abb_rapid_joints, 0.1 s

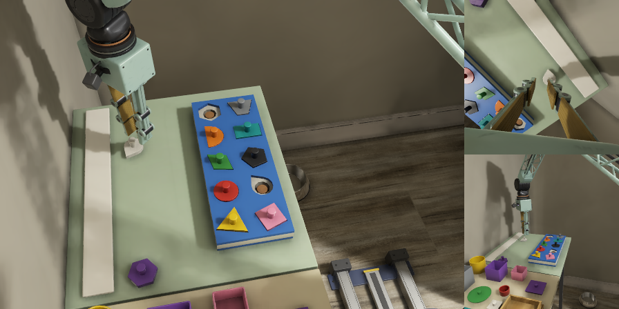R joints 40 52 81 0 49 -81, 725 -583 865, -2 1 -100, 66 -75 -3, 34. Torso joints 92. Camera 639 133 1644, -11 -61 -79, -98 19 0
MoveAbsJ [40.0,51.7,80.7,-0.2,49.1,-81.2], vmax, fine, tool0;
g_MoveTo 34.2;
Set_torso [91.7];

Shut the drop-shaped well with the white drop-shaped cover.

MoveAbsJ [39.8,53.4,78.4,0.1,48.1,-87.2], vmax, fine, tool0;
